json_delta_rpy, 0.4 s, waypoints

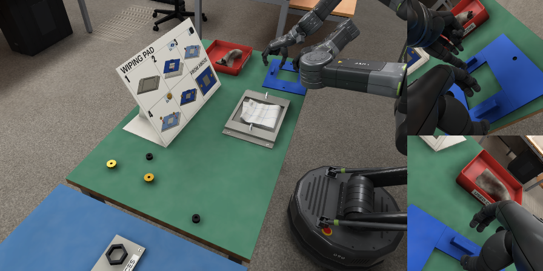R 525 -160 50, 1 0 -100, 100 6 1, 47, tips 15 16 125, 24 78 125, 6 79 126, -10 40 66, -22 39 59. L 388 -171 50, 0 0 -100, -100 -6 0, 48, tips 15 -15 124, 24 -78 125, 6 -78 125, -10 -41 66, -22 -39 60. Base. Camera 351 992 720, 29 -65 -71, -91 -41 0

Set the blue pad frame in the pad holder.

{"right": {"position": {"x": -2.0, "y": -0.1, "z": -2.0}, "rotation": {"roll": 0.3, "pitch": 0.4, "yaw": 0.5}, "grip": 0.48, "thumb": {"thumb_x": 0.1, "thumb_y": 2.4, "thumb_z": 0.0}, "index": {"index_x": 0.0, "index_y": -0.6, "index_z": 0.0}, "middle": {"middle_x": 0.0, "middle_y": -1.5, "middle_z": 0.0}, "ring": {"ring_x": -0.1, "ring_y": 0.9, "ring_z": -1.0}, "little": {"little_x": 0.7, "little_y": 0.0, "little_z": -0.7}}, "left": {"position": {"x": -2.5, "y": -0.2, "z": -1.8}, "rotation": {"roll": 0.2, "pitch": 0.1, "yaw": 0.0}, "grip": 0.49, "thumb": {"thumb_x": 0.0, "thumb_y": -1.5, "thumb_z": 0.0}, "index": {"index_x": 0.0, "index_y": 1.5, "index_z": 0.0}, "middle": {"middle_x": 0.0, "middle_y": 1.0, "middle_z": 0.0}, "ring": {"ring_x": 0.0, "ring_y": -0.1, "ring_z": 0.1}, "little": {"little_x": 0.2, "little_y": 0.1, "little_z": 0.0}}, "base": {"forward": -0.2, "left": 0.4, "turn_left": 0.0}}
